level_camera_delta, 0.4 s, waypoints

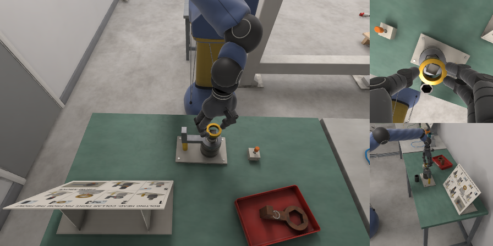R 98 591 375, 0 100 0, -95 -1 -30, 48, tips 0 -35 176, 15 36 178, -15 35 177. Base. Camera 1634, -2 83 56, 100 2 0

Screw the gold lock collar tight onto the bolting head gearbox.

R499515502500500501486t500530489i500476493m500477493 B500500500
